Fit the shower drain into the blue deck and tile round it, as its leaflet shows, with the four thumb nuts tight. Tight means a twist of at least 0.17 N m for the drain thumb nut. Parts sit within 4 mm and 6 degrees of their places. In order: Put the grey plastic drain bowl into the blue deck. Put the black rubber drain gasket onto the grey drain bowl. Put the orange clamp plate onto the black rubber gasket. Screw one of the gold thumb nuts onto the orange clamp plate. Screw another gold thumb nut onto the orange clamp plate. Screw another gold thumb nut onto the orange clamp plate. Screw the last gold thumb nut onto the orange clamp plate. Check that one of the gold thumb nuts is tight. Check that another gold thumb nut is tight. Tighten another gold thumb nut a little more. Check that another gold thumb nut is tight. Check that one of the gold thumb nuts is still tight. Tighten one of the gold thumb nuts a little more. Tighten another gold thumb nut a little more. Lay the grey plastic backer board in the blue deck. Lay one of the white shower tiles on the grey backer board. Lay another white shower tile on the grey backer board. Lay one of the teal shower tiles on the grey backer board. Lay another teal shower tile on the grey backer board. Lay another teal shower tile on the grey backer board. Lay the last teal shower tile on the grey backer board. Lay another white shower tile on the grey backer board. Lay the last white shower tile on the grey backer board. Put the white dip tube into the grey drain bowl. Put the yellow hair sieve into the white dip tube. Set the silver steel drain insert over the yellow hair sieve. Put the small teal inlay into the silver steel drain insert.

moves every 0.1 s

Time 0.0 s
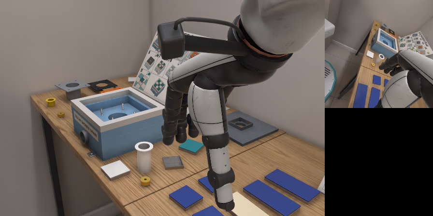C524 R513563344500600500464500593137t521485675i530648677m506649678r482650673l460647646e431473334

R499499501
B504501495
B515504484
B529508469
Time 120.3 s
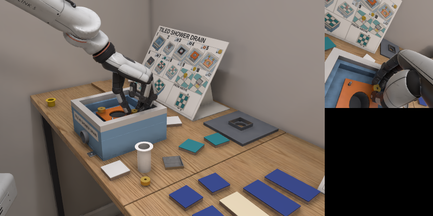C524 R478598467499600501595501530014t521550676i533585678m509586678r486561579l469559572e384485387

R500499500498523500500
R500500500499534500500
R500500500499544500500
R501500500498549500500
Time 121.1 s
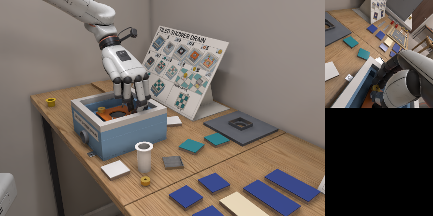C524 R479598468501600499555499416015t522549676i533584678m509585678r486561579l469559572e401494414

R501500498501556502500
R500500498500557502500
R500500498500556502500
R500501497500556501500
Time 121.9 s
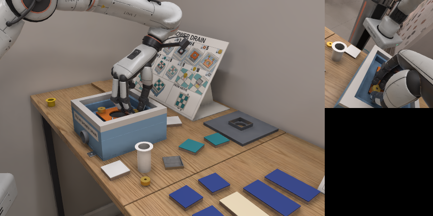C524 R479598468501600498417500444014t522548676i533584678m509584677r486561579l469559572e428513424

R499497498502523501500t500501500i500499500m500499500
R499495498t500499500i500501500m500501500
Rt501499500i500502500m500501500
Rt501498500i500503500m500502500
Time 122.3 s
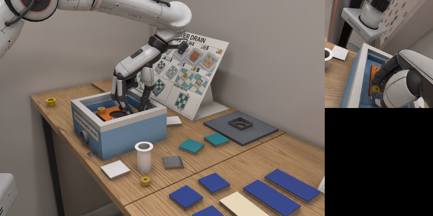C524 R479597467500600499404499471018t521546677i534585678m509586677r486561579l469559572e429512421

Rt501498500i500503500m500503500
Rt500497500i500504500m500503500
R499499500r500499502l500499502
R499498500500493500500l500500504
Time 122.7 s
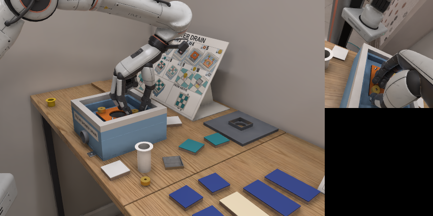C524 R479597467499600500404499471024t521544677i534589678m509589677r486561580l469559573e429512421

R498496499500476500500i500501500m500501500r500497508l501497507
R497494500500461500500i500501500r500498505l501499504
R498495500500451500500r500498509l501498507
R499499500499446500500r500499507l501499505
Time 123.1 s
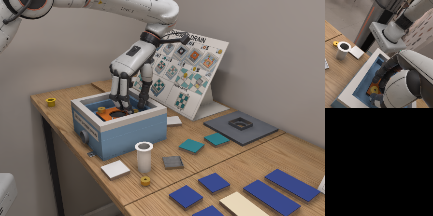C524 R479596467499600501431500428026t521543677i534590678m509590677r486558587l469557579e424511425

R499501499499444500500r500499506l501498504
R498500500499444499500l501500502
R498499500499444499500r500500501l501500501
R498499500499444499500r500500501
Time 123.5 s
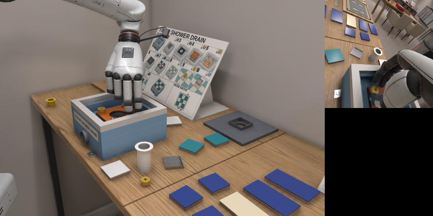C524 R479597467498600500508501400026t521543677i534590678m509590677r486557593l470556584e411501422

R499498499500446499500
R499498499500446499500
R499498499500447498500m500503501
R499499499501448499500m500505502
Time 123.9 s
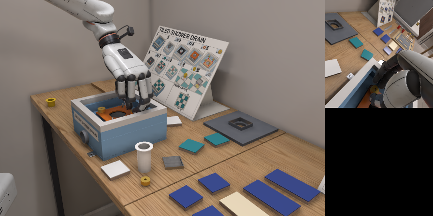C524 R479596468498600499578500437024t521543677i534590678m509585676r486557594l470556584e396490407

R499499498502450500500m501507503
R499499498502451499500
R498499499502455499500m500505502
R498499499502466499500m500500499
